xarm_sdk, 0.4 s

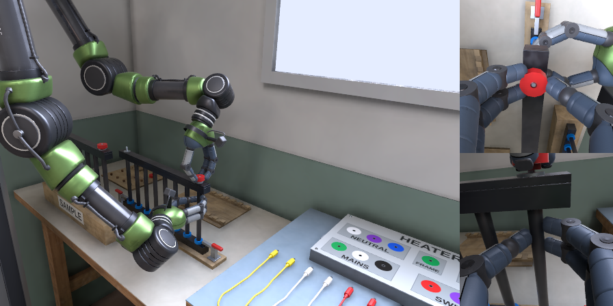R 450 -124 175, 82 57 0, 57 -82 0, 8, tips 0 -12 145, 12 13 146, -12 13 146. L 454 -122 251, 0 0 -100, -89 -46 0, 16, tips 0 16 144, 12 -17 146, -12 -16 146. Base. Camera 233 -933 619, 34 88 -34, 94 -34 3
right.set_servo_cartesian([449.7, -123.9, 175.2, -44.3, -90.0, -100.8])
right.set_gripper_position(51)
right.move_thumb(0.0, -11.8, 144.8)
right.move_index(11.5, 13.0, 145.8)
right.move_middle(-11.5, 12.9, 145.8)
left.set_servo_cartesian([454.4, -121.8, 251.2, 179.8, 0.0, -62.3])
left.set_gripper_position(107)
left.move_thumb(0.0, 16.3, 143.8)
left.move_index(11.5, -17.1, 145.8)
left.move_middle(-11.5, -16.4, 146.0)
base.move(0.0, 0.0, 0.0)

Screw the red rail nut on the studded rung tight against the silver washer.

right.set_servo_cartesian([448.2, -122.8, 174.4, 57.4, -89.9, -202.4])
right.set_gripper_position(0)
right.move_thumb(0.0, 9.6, 134.5)
right.move_index(11.5, -6.8, 136.1)
right.move_middle(-11.5, -6.1, 137.7)
left.set_servo_cartesian([455.0, -122.2, 252.9, 180.0, 0.2, -28.0])
left.set_gripper_position(148)
left.move_thumb(0.0, 19.8, 144.2)
left.move_index(11.5, -20.6, 146.0)
left.move_middle(-11.5, -20.1, 146.3)
base.move(0.0, -0.1, 0.0)
